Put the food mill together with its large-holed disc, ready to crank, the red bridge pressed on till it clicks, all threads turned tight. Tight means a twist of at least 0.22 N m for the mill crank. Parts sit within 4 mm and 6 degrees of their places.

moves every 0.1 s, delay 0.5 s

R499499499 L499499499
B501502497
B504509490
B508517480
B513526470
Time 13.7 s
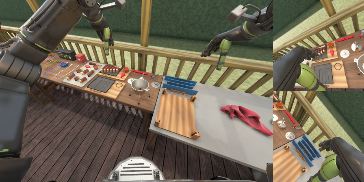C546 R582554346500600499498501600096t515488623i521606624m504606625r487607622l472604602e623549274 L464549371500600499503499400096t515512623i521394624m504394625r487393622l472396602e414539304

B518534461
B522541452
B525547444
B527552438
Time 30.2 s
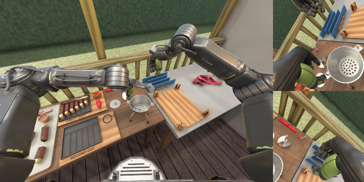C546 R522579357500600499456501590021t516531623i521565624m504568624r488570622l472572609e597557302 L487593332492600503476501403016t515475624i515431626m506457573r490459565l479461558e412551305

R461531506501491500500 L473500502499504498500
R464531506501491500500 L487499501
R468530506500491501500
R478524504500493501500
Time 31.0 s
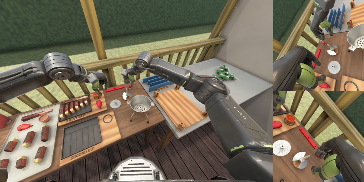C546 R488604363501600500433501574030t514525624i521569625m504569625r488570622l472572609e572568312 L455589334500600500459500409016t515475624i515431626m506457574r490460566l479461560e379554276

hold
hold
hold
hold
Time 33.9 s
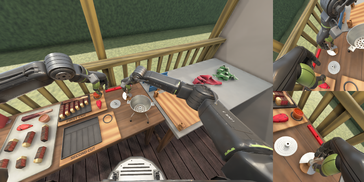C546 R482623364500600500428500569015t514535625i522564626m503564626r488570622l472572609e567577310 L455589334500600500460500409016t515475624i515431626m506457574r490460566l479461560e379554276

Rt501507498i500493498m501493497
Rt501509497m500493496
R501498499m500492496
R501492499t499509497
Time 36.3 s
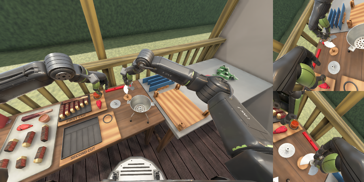C546 R487596356498600500432498573000t515543624i522557626m503550622r488570622l472572609e575566311 L455589334500600500459500409016t515475624i515431626m506457574r490460566l479461560e379554276

R521505468499503501500
R519519472499503502500
R514531479499503502500
R510536486499503501500
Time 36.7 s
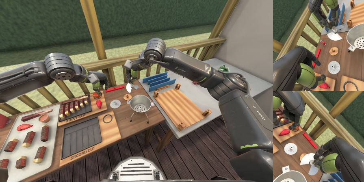C546 R494584345496600499435498576000t515543624i522557626m503550622r488570622l472572609e583560309 L455589334500600500460500409016t515475624i515431626m506457574r490460566l479461560e379554276

R506532492
R503526496500502500500
R501520498500502501500
R501516498
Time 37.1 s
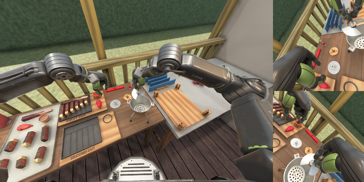C546 R503585332493600499439497579000t515543624i522557626m503550622r488570622l472572609e593562304 L455589334500600500460500409016t515475624i515431626m506457574r490460566l479461560e379554276

R501508499
hold
hold
hold
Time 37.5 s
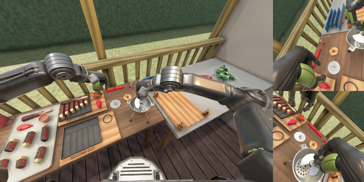C546 R506599328492600499442497581000t515543624i522557626m503550622r488570622l472572609e598570300 L455589334500600500460500409016t515475624i515431626m506457574r490460566l479461560e379554276

R501503499500500502500
R501508498501500503500
R501509498
R500507499500500501500
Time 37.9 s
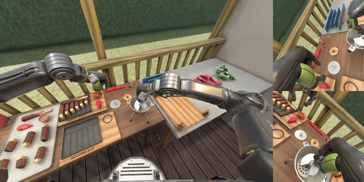C546 R506604328491600499443496582000t515543624i522557626m503550622r488570622l472572609e599573299 L455589334500600500460500409016t515475624i515431626m506457574r490460566l479461560e379554276

R500508499
R501510499 L500499499
R501508499
Rt500497501m500504503
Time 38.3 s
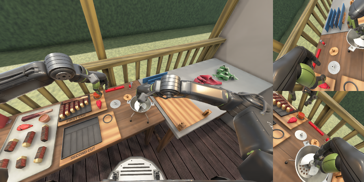C546 R506605328490599498443495582000t515543624i522557626m503550622r488570622l472572609e600574298 L455589334500600500460500409016t515475624i515431626m506457574r490460566l479461560e379554276

R501503499t500494501m500506503
Rt500492501m500507504
Rt500498500i499497499m500508504
R501497498t500502500
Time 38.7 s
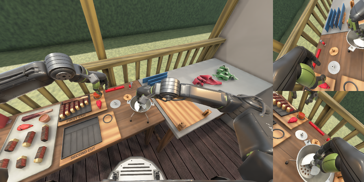C546 R506608328488599499443494582000t516546623i522555625m504549621r488570622l472572609e600576297 L455589334500600500460500409016t515475624i515431626m506457574r490460566l479461560e379554277

R500492498m501506503
R500490499m501503502
Ri500499499m501499500
Ri500499500m501496499
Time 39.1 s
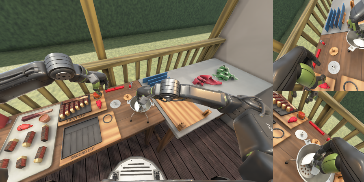C546 R506609328488599499443494582000t516541624i522555625m504550622r488570622l472572609e600576297 L455589334500600500460500409016t515475624i515431626m506457574r490460566l479461560e379554277

Ri500500501m501495498
Ri500501501
Rt500501499
Ri499502500
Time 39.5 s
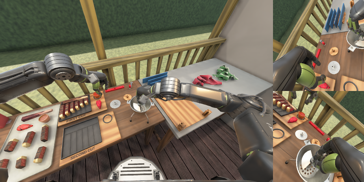C546 R506607328489599499443494582000t516542624i522554625m504558626r488570622l472572609e600575297 L455589334500600500460500409016t515475624i515431626m506457574r490460566l479461560e378554276

Rm500495497
Rt500501500i500503501
hold
hold
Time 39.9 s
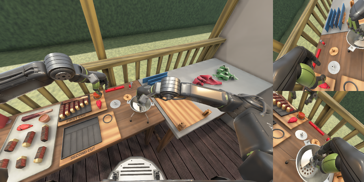C546 R506607328489599499443494582000t516542624i522554626m504557626r488570622l472572609e600575297 L455589334500600500460500409016t515475624i515431626m506457574r490460566l479461560e378554276

Ri500499500m501497499
Ri499497499m501500500
Ri499496499m500501501
Ri499498499
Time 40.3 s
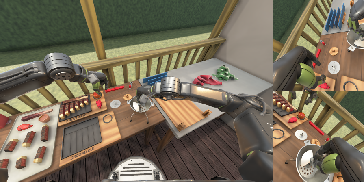C546 R506607328489599499443494582000t516542623i522555626m504556625r488570622l472572609e600575297 L455589334500600500460500409016t515475624i515431626m506457574r490460566l479461560e378554276

hold
hold
Rm501499499
Ri500498499
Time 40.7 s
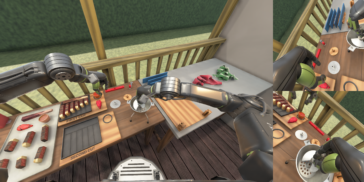C546 R506607328489599499443494582000t516543623i523557627m504553624r488570622l472572609e600575297 L455589334500600500460500409016t515475624i515431626m506457574r490460566l479461560e378554276

hold
hold
Ri499499500
R500499498501500498500m499500500
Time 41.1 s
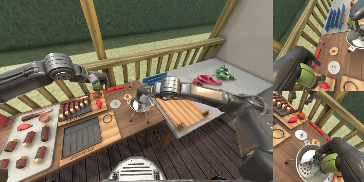C546 R506607328489599499443494582000t516543623i522557626m504555625r488570622l472572609e600575297 L455589334500600500460500409016t515475624i515431626m506457574r490460566l479461560e378554276

R501502496503500494500m500501500
R501505495504500492500i499498499
R501506496503500494500m501500500
R501507497m500499500
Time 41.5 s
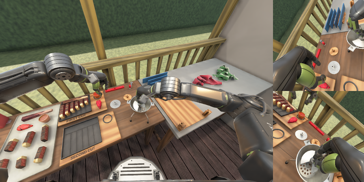C546 R506607328489599499443494582000t516543623i523556625m504554625r488570622l472572609e600575297 L455589334500600500460500409016t515475624i515431626m506457574r490460566l479461560e378554276

R502509498i500499500m500499500
R502510499i500500501
R501507500
hold
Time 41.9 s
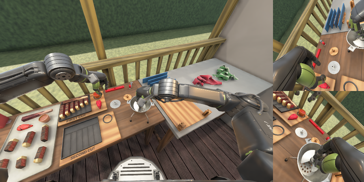C546 R506608327496600502443496582000t516543623i522556626m504556625r488570622l472572609e598575299 L455589334500600500460500409016t515475624i515431626m506457574r490460566l479461560e379554276

hold
R501497498m500501501
R501492498
R501489499i499500499
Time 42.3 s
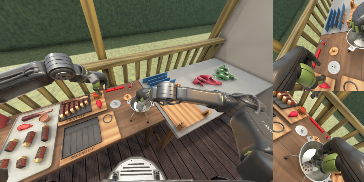C546 R506611327498600504442496582000t516543623i523555626m504554625r488570622l472572609e598576299 L455589334500600500460500409016t515475624i515431626m506457574r490460566l479461560e379554277

R500487499i499499499m501499499
R500491499i500499500
Rm500499499
hold
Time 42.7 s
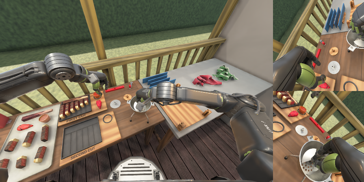C546 R506610327498600503442496582000t516543623i523555626m504555625r488570622l472572609e598576299 L455589334500600500460500409016t515475624i515431626m506457574r490460566l479461560e379554277

hold
hold
hold
R500501499498500495500
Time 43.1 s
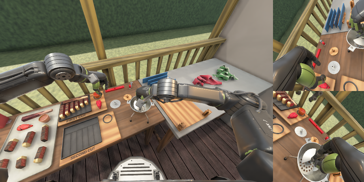C546 R506607326498600503442496582000t516543623i523556626m504556625r488570622l472572609e597573300 L455589334500600500460500409016t515475624i515431626m506457574r490460566l479461560e379554276

R499504500496500490500
R498506500497500492500
R499508499
R501508499500500499500
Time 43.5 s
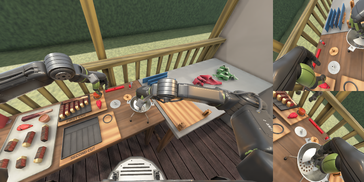C546 R506607326498600503442496582000t516543623i523556626m504555625r488570622l472572609e597573300 L455589334500600500460500409016t515475624i515431626m506457574r490460566l479461560e379554276

R502507499
R501508499
R501509499m500501501
R501506499
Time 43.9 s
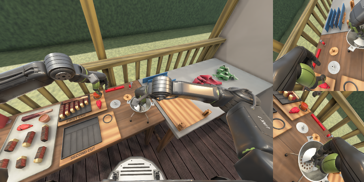C546 R506609326507600499442505582000t516543623i523556626m504555625r488570622l472572609e593572303 L455589334500600500460500409016t515475624i515431626m506457574r490460566l479461560e379554276

hold
hold
R501500499i500502501m500501500
R501494499
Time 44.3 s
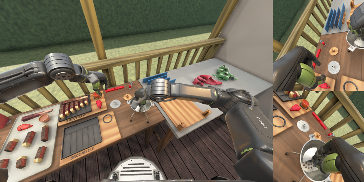C546 R506612327508600499443505582000t516543623i523555626m504554624r488570622l472572609e593573303 L455589334500600500460500409016t515475624i515431626m506457574r490460566l479461560e378554276

R501490499i500501500m500499500
R501488499i500498500
R501491498i500499500
Rm500499500
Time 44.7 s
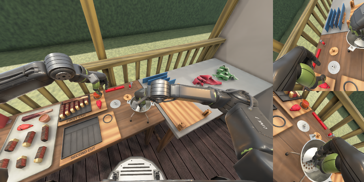C546 R506612327508600500442505582000t516543623i523554626m504554625r488570622l472572609e593574303 L455589334500600500460500409016t515475624i515431626m506457574r490460566l479461560e379554277

hold
hold
hold
hold
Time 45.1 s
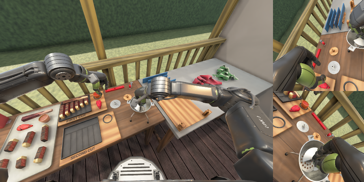C546 R506609326508600499443506582000t516543623i523556627m503555625r488570622l472572609e593572303 L455589334500600500459500409016t515475624i515431626m506457574r490460566l479461560e379554276

hold
hold
hold
hold
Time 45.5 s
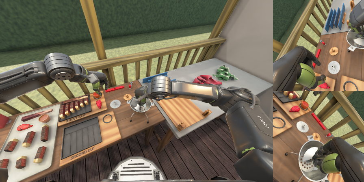C546 R506609326508600499443506582000t516543623i523555627m503555626r488570622l472572609e593571303 L455589334500600500460500409016t515475624i515431626m506457574r490460566l479461560e379554276

hold
hold
R500500499499500498500
R499502500497500497500m501500500
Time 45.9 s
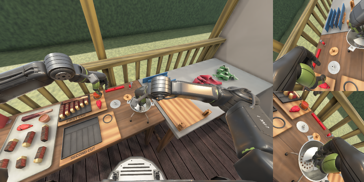C546 R506609326508600499443506582000t516543623i523555627m503555626r488570622l472572609e593571303 L455589334500600500460500409016t515475624i515431626m506457574r490460566l479461560e379554276

R499504500496500496500m501500500
R500503500497500496500m500499500
R500501499
hold
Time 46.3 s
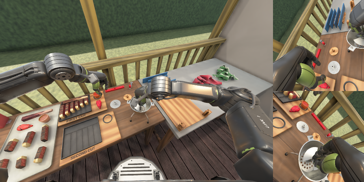C546 R507609326509600499443506582000t516543623i523555627m503555626r488570622l472572609e593571303 L455589334500600500460500409016t515475624i515431626m506457574r490460566l479461560e379554276

R501499499500500500500m500499500
hold
hold
hold
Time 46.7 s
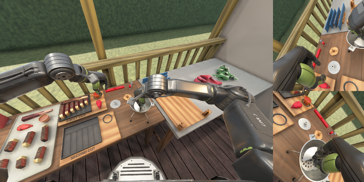C546 R506610326514599494443513581000t516543623i523556627m503556626r488570622l472572609e590571305 L455589334500600500460500409016t515475624i515431626m506457574r490460566l479461560e379554276

hold
hold
R502499499
hold
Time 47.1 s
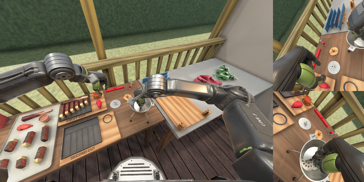C546 R506611326515599494443514581000t516543623i523556627m503556627r488570622l472572609e589571305 L455589334500600500460500409016t515475624i515431626m506457574r490460566l479461560e379554276

R501500499
R500502499
R500505499
hold
R501500499i500501500
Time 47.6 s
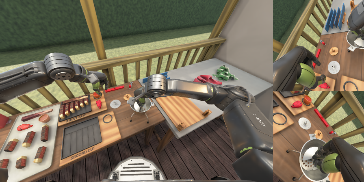C546 R507611326515599494443513581000t516543623i523556627m503556627r488570622l472572609e590571305 L455589334500600500460500409016t515475624i515431626m506457574r490460566l479461560e379554276

hold
Rm500498499
Ri500499500
hold
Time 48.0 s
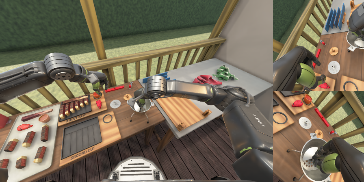C546 R507613326515599494443514581000t516543623i523556627m503556627r488570622l472572609e590572304 L455589334500600500460500409016t515475624i515431626m506457574r490460566l479461560e379554276

Rm500499500
hold
R501500499
R501503499
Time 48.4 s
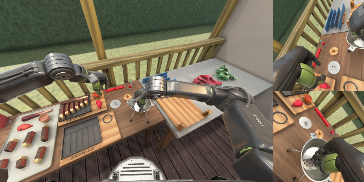C546 R507612326515599494443513581000t516543623i523557627m503555627r488570622l472572609e590572304 L455589334500600500460500409016t515475624i515431626m506457574r490460566l479461560e379554276

R501505499
R501504499
Rm500501500
hold
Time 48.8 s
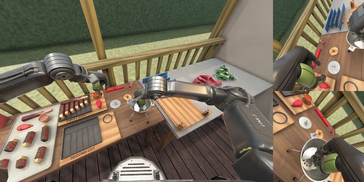C546 R507612326515599494443513581000t516543623i523556627m503555627r488570622l472572609e590572304 L455589334500600500460500409016t515475624i515431626m506457574r490460566l479461560e379554276

Ri500499500
hold
hold
R500500500
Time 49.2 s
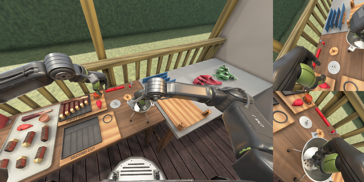C546 R507614326514599494443513581000t516543623i523555627m503554627r488570622l472572609e590573304 L455589334500600500460500409016t515475624i515431626m506457574r490460566l479461560e379554276

hold
R501500499
R501500499
hold
